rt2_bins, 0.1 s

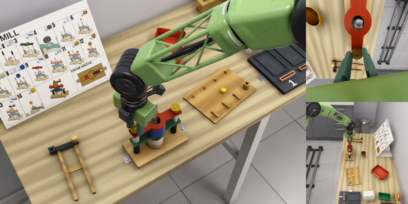R 928 173 137, 0 0 -100, -98 19 0, 28. Base. Camera 576 704 1099, 30 -53 -79, -87 -50 1

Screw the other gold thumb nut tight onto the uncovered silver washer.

0 128 128 128 128 128 97 206 128 128 128
